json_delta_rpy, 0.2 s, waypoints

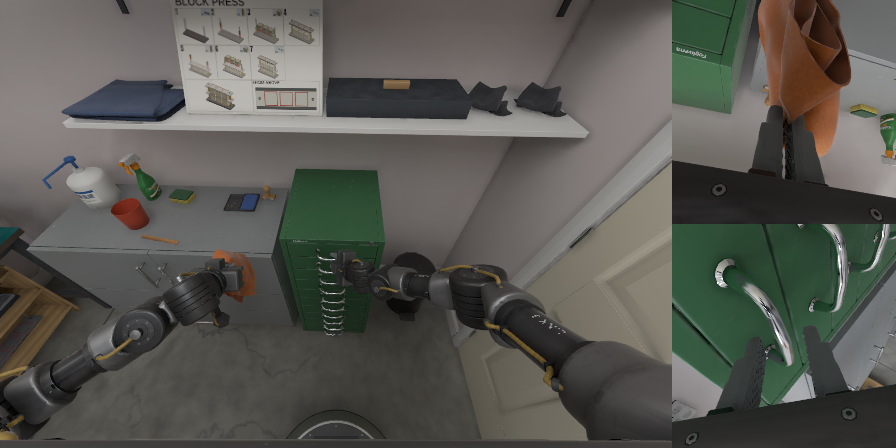R 645 8 865, 67 42 -61, -68 3 -73, 33. L 493 279 1056, 73 8 -68, -8 100 3, 5. Base. Head 0 48. Camera 129 0 1637, 67 0 -74, 0 -100 0

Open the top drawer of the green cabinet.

{"right": {"position": {"x": 11.1, "y": 7.1, "z": -10.2}, "rotation": {"roll": 0.1, "pitch": 0.0, "yaw": -0.2}}, "left": {"position": {"x": 0.1, "y": 0.3, "z": -0.1}, "grip": 0.06}}
